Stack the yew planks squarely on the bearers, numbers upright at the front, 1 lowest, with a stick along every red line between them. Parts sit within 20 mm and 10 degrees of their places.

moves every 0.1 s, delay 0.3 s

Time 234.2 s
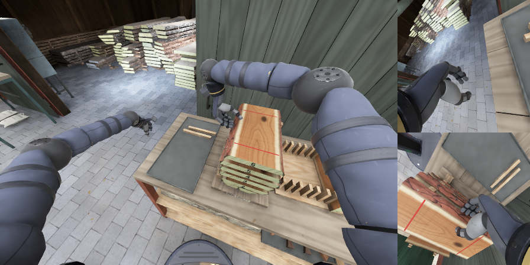C544 R537588358583547469456588516043t515518624i521575626m503575626r488576622l472579609e563532316 L421645401500600500508500400028t515475625i524432625m506432625r490460566l479461560e399571304 E500545

R499475500506500515500t502521496i500489498m500494499l500499500e526483491
R513472493507500516500t501505500i500498500m500499500e543480485
R530473482507499515500t500496501i500502501
R542479474507498513500t499489502i500506501
R547487471507498512500
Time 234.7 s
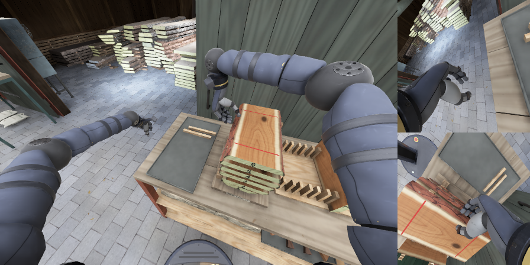C544 R535580358572564474440577523022t516531623i521566624m504570625r488572622l472574609e575526312 L421645401500600500508500400028t515475625i524432625m506432625r490460566l479461560e399571304 E500545

R547495470507498511500m500501500e566505458
R547501470506498510500e560510454
R547506471506498510500
R546510471506499510500
R547513471506499510500
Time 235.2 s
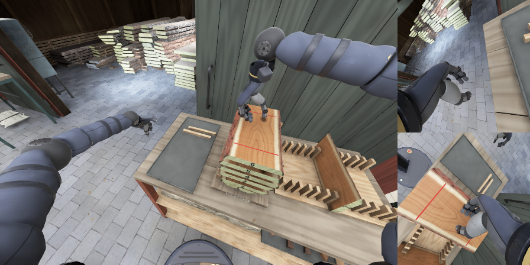C544 R557574344556582487423557530034t515522624i521571625m504571625r488572622l472574609e611526291 L421645401500600500508500400028t515475625i524432625m506432625r490460566l479461560e398572304 E500545

R546516472505498510500
R545519473505498509500
R543521473506499509500
R542523474506499509500
R542525474505498509500
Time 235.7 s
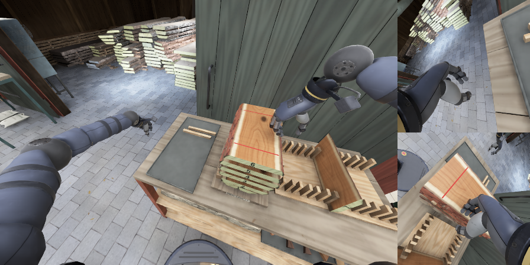C544 R582581329539592499413537532034t515522624i521571625m504571625r488572622l472574609e633542260 L421645401500600500508500400028t515475625i524432625m506432625r490460566l479461560e398572304 E500545

R541528474505498509500
R540531476505499508500e497522450
R538532477505499507500
R536532478505499507500
R533531480504499506500
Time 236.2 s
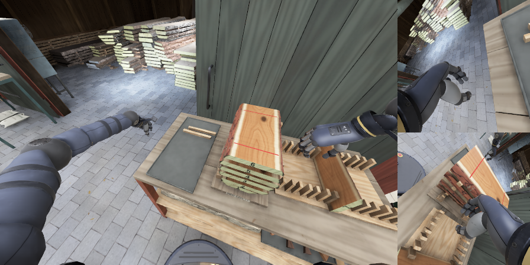C544 R604595315523597510407518533034t515522624i521571625m504571625r488572622l472574609e637555228 L421645401500600500508500400028t515475625i524432625m506432625r490460566l479461560e398571304 E500545

R526525484503499505500
R516517490502499503500
R507507496
R501501499
hold
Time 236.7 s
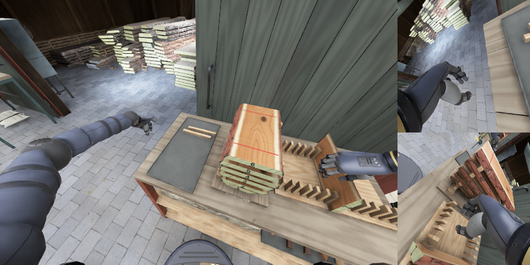C544 R621610305511598519406504532034t515522624i521571625m504571625r488572622l472574609e634561214 L421645401500600500508500400028t515475625i524432625m506432625r490460566l479461560e398572304 E500545

hold
B500500496
B500500485
B500500469
R502500499 L503499500 B500500454
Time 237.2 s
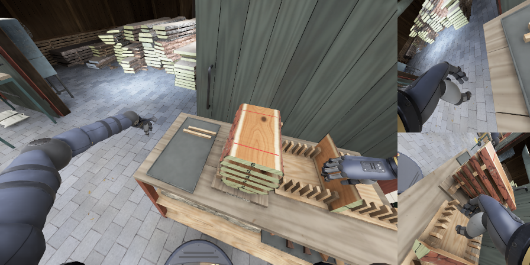C544 R622611305511598519405504532034t515522624i521571625m504571625r488572622l472574609e634561213 L421646401500600500508500400028t515475625i524432625m506432625r490460566l479461560e399572304 E500545

B500500442
R502501498 L503499500 B500500435
B500500431
L500500500 B500500431
B500500435
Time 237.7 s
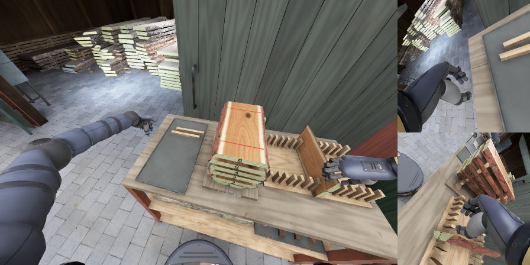C544 R622611304511598519405504532034t515522624i521571625m504571625r488572622l472574609e634561209 L422645401500600500508500400028t515475625i524432625m506432625r490460566l479461560e401572306 E500545

L499500500 B500500444
B500500455
R499499501 L498500500 B500500469
B500500485
R498499502 L497500499
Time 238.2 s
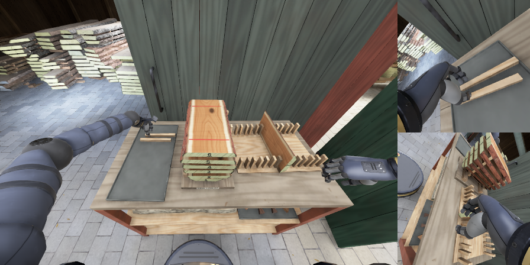C544 R622612304511598519405504532034t515522624i521571625m504571625r488572622l472574609e633561211 L422645401500600500508500400028t515475625i524432625m506432625r490460566l479461560e400572306 E500545

hold
R499500500
L500500500
hold
hold
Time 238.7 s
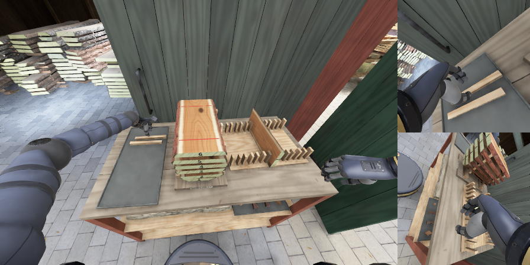C544 R622611305511598519405504532034t515522624i521571625m504571625r488572622l472574609e634561213 L421645401500600500508500400028t515475625i524432625m506432625r490460566l479461560e399572304 E500545

hold
L499512501
L498523502500499500500
L499527501
L499523501
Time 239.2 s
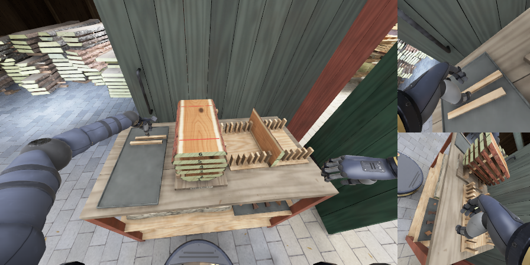C544 R622611305511598519405504532034t515522624i521571625m504571625r488572622l472574609e634561213 L421646401500600500508500400028t515475625i524432625m506432625r490460566l479461560e399573304 E500545

L499514500
hold
hold
L500499500t500495500i500504500m500504500
L500499500t500494500i500505500m500505500
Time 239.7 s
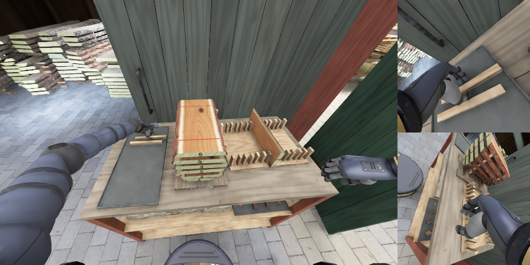C544 R622611305511598519405504532034t515522624i521571625m504571625r488572622l472574609e634561213 L420657401500600500508500400028t515475625i524432625m506432625r490460566l479461560e404578305 E500545

L500499500i500505500
Lt500495500i500505500m500505500
Lt500495500i500505500m500505500
Lt500498500i500505500m500505500
Lt501496498i500502499m500501499
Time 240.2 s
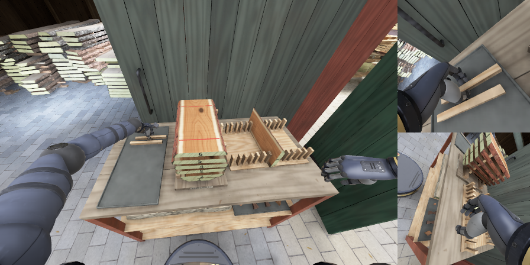C544 R622611305511598519405504532034t515522624i521571625m504571625r488572622l472574609e634561213 L420656401500600500509500400018t515470625i524437625m506437625r490460566l479461560e404578305 E500545

Lt501489496i499504498m500503497r500500498l500500498
Lt502482494i499506498m500506497r500500497
L500498500t502482495i499508498m500508497l501500497
L500490500i499508497r500500497
L501479500t501485495i498509497r500500497l501500497
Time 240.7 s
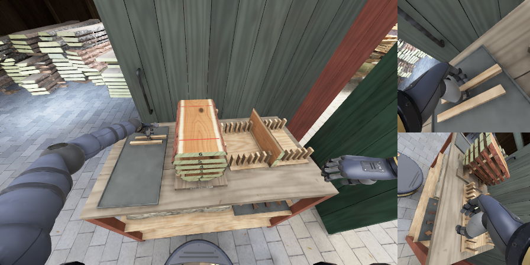C544 R622611305511598519405504532034t515522624i521571625m504571625r488572622l472574609e634561213 L420656401500600500509500400014t515468624i524439625m506439625r490460565l479461559e404578305 E500545

L504471498
L507465497500500499500r500500497l500500498e486480497
L510458494l500500498e484476496
L511452492e483474494
L512450491i499508497r500499497l500499498
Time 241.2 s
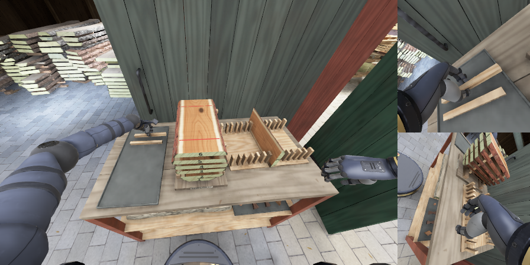C544 R622611305511598519405504532034t515522624i521571625m504571625r488572622l472574609e634561213 L422647401500600500509500400013t515467624i524439625m507439625r490460561l479461555e399572304 E500545

L513450491500501499500
L515450491
L516451491t502484495r500499499l500499499
L518452491e497477499
L520452492499500499500e501477502
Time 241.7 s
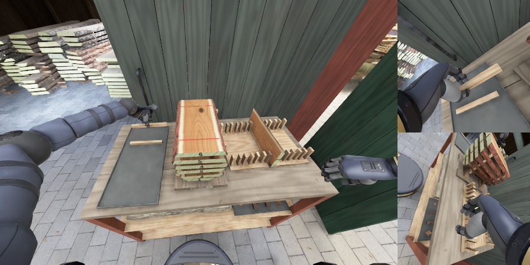C544 R622611305511598519405504532034t515522624i521571625m504571625r488572622l472574609e634561213 L428621396501600501508501400013t515467624i524439625m507439625r490459557l479460552e391559301 E500545

L523453493r499499499l500499499e506478505
L527455494
L531459495
L535462496
L540466498
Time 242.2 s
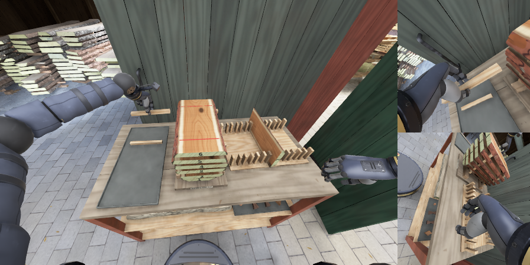C544 R622611305511598519405504532034t515522624i521571625m504571625r488572622l472574609e634561213 L439594392502600500508500400013t515467624i524439625m507439625r490458556l478458551e392548302 E500545

L544471499
L547478499e531484515
L550485499e535485515
L551492500
L552499501500501501500
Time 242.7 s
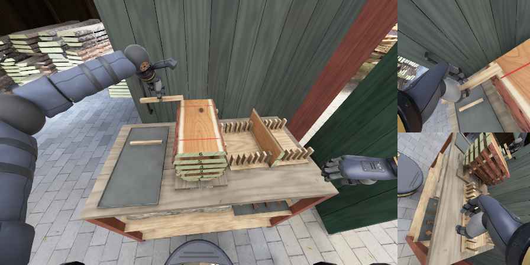C544 R622611305511598519405504532034t515522624i521571625m504571625r488572622l472574609e634561213 L460576390502600500508500400013t515467624i524439625m507439625r490458556l478458551e406539310 E500545

L551506501
L548512501
L537517500501500501500
L525520500e522505505
L512521500
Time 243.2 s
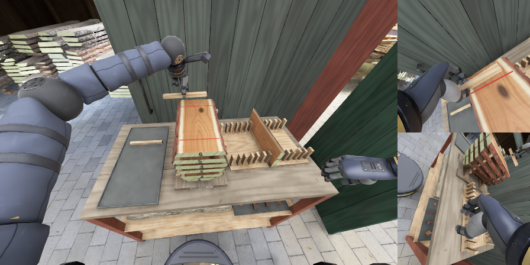C544 R622611305511598519405504532034t515522624i521571625m504571625r488572622l472574609e634561213 L488575390501600500507500400013t515467624i524439625m507439625r490458556l478458551e427538317 E500545

L502518500
L498512499
hold
hold
hold
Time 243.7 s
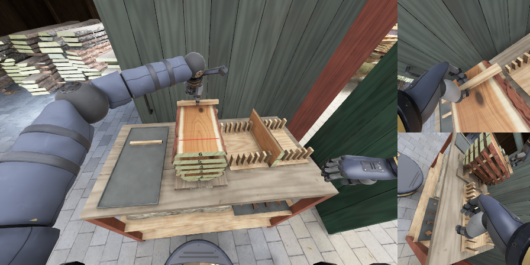C544 R622611305511598519405504532034t515522624i521571625m504571625r488572622l472574609e634561213 L498585390500600500507500400013t515467624i524439625m507439625r490458556l478458551e433542318 E500545

hold
hold
Lt501492498i499504499m499504498
L500499500t499500500i500501500m500501500
L500498500t500501500i500498500m500498500
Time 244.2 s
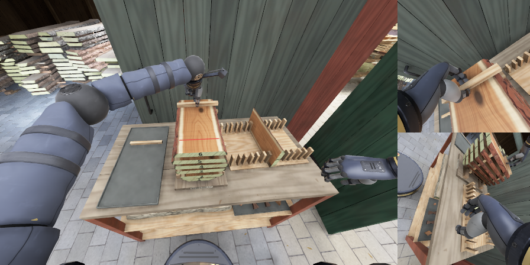C544 R622611305511598519405504532034t515522624i521571625m504571625r488572622l472574609e634561213 L498585390500600501507501400013t515467624i524439625m507439625r490458556l478458551e432542318 E500545

L500495500t500502500i500497500m500497500
L499486500t500503500i500496500m500496500
L494477499499500500500t500506500i500495500m500495500r500501502l500501501
L479476498t500505500r501503503l501502505
L462482497499501500500r500501506l500501503
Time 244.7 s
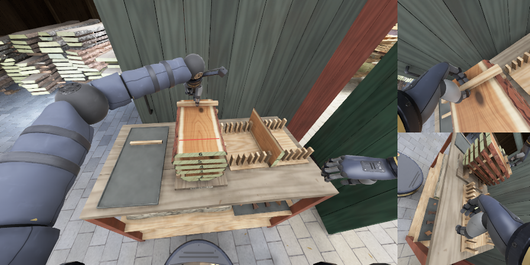C544 R622611305511598519405504532034t515522624i521571625m504571625r488572622l472574609e634561213 L497582390500600501507501400019t515470624i524436625m506436625r490458556l478458551e433540318 E500545

L451494497r500501504l501502506e459497490
L447506497r500500503e457502488
L449515497r500500502e459508487
L452521498r500500502l500500502
L455526498r500500502
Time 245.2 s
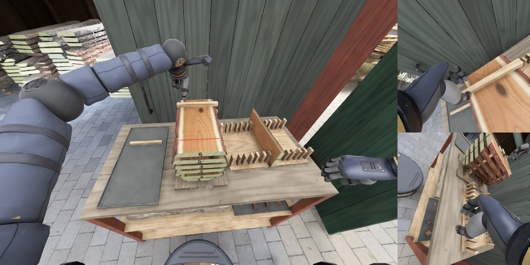C544 R622611305511598519405504532034t515522624i521571625m504571625r488572622l472574609e634561213 L478576389500600499506499400027t515475624i524432625m506432625r490460562l478461557e416538314 E500545

L456529499500501500500r500500502
L457533499r500500502
L459535500e476514485
Re500499500 L462537500
L464537500
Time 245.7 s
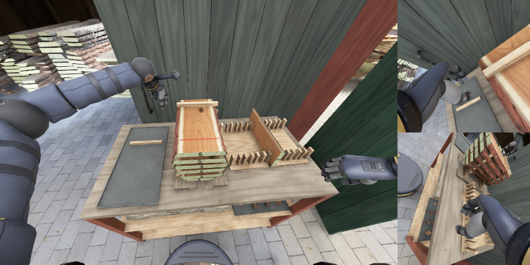C544 R622611305511598519405504532034t515522624i521571625m504571625r488572622l472574609e634561213 L453591388501600499505499400027t515475624i524432625m506432625r490460565l478461559e397547306 E500545

L465539500
L466542501
L467542501
L469543501
L470544501
